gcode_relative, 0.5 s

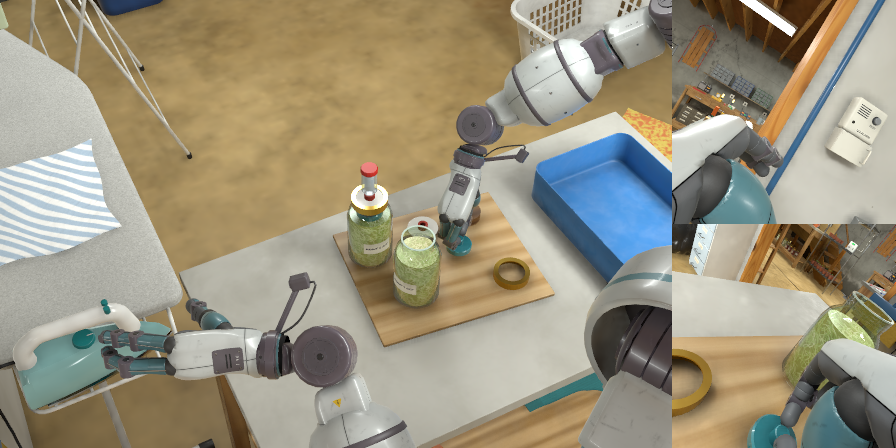R 586 -224 49, 0 3 -100, -15 99 3, 2, tips 24 40 134, 27 71 136, 8 54 81. L 628 502 473, 95 0 -31, -10 -95 -31, 119, tips 21 14 152, 30 -130 154, 6 -130 154. Base. Camera -82 897 1481, 46 -51 -73, -77 -64 -4

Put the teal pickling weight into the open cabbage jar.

T1 G91 G1 X0.9 Y5.7 Z103.3 A0.0 B0.0 C0.0 S0.0
T1 M100 (middle) 0.0 1.1 -1.2
